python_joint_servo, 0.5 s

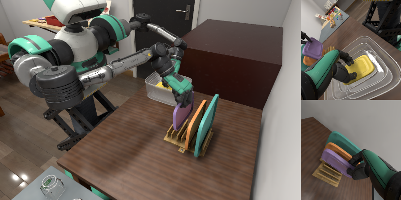R joints 107 23 -92 99 59 -82 79, 551 21 986, 4 0 -100, 100 1 4, 0, tips 15 38 123, 23 52 124, 5 51 124, -10 43 56, -22 42 51. L joints 62 91 -62 116 123 -68 -76, 368 298 883, 0 0 -100, 2 100 0, 29, tips 15 -25 124, 24 -69 125, 6 -69 125, -10 -40 66, -21 -39 60. Torso joints 218. Base. Camera 740 -557 1427, -40 71 -58, 87 49 0
right.servo_j([1.864, 0.394, -1.597, 1.725, 1.033, -1.425, 1.372])
right.gripper.move(0.000)
right.move_thumb(0.015, 0.038, 0.123)
right.move_index(0.023, 0.052, 0.124)
right.move_middle(0.005, 0.051, 0.124)
right.move_ring(-0.010, 0.043, 0.056)
right.move_little(-0.022, 0.042, 0.051)
left.servo_j([1.075, 1.590, -1.090, 2.021, 2.139, -1.193, -1.328])
left.gripper.move(0.029)
left.move_thumb(0.015, -0.025, 0.124)
left.move_index(0.024, -0.069, 0.125)
left.move_middle(0.006, -0.069, 0.125)
left.move_ring(-0.010, -0.040, 0.066)
left.move_little(-0.021, -0.039, 0.060)
torso.move(0.218)
base.move(0.000, 0.000, 0.000)

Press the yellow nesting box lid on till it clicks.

right.servo_j([1.863, 0.389, -1.598, 1.717, 1.033, -1.423, 1.369])
right.move_thumb(0.017, 0.057, 0.116)
right.move_index(0.022, 0.046, 0.122)
right.move_middle(0.005, 0.044, 0.120)
right.move_little(-0.021, 0.042, 0.051)
left.servo_j([1.043, 1.575, -1.114, 1.992, 2.128, -1.162, -1.371])
left.gripper.move(0.030)
left.move_thumb(0.015, -0.025, 0.125)
left.move_index(0.024, -0.069, 0.126)
left.move_little(-0.021, -0.039, 0.059)
